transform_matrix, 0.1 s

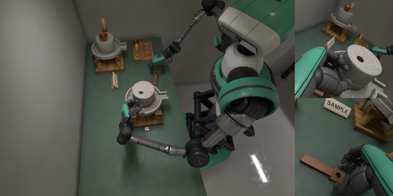R 421 -248 46, 0 10 -99, 100 -2 0, 48, tips 15 15 124, 21 79 126, 4 79 125, -13 79 122, -27 81 109. L 472 145 200, -52 -71 -47, -81 59 0, 20, tips 15 -29 124, 21 -65 126, 4 -64 125, -13 -65 122, -28 -67 110. Base. Camera 354 615 976, 8 -55 -83, -99 -15 0
right matrix: 0.017 1.000 -0.001 0.421 0.995 -0.016 0.103 -0.248 0.102 -0.003 -0.995 0.046; gripper: 0.048; thumb: 0.015 0.015 0.124; index: 0.021 0.079 0.126; middle: 0.004 0.079 0.125; ring: -0.013 0.079 0.122; little: -0.027 0.081 0.109
left matrix: -0.277 -0.809 -0.519 0.472 -0.384 0.588 -0.712 0.145 0.881 0.002 -0.473 0.200; gripper: 0.020; thumb: 0.015 -0.029 0.124; index: 0.021 -0.065 0.126; middle: 0.004 -0.064 0.125; ring: -0.013 -0.065 0.122; little: -0.028 -0.067 0.110
base: 0.000 0.000 0.000

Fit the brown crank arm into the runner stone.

right matrix: -0.001 1.000 0.000 0.422 0.990 0.001 0.138 -0.248 0.138 0.000 -0.990 0.037; gripper: 0.049; thumb: 0.016 0.015 0.124; index: 0.021 0.079 0.125
left matrix: -0.276 -0.809 -0.520 0.473 -0.384 0.588 -0.712 0.145 0.881 0.003 -0.473 0.200; index: 0.021 -0.064 0.126; middle: 0.004 -0.065 0.125; little: -0.027 -0.067 0.109
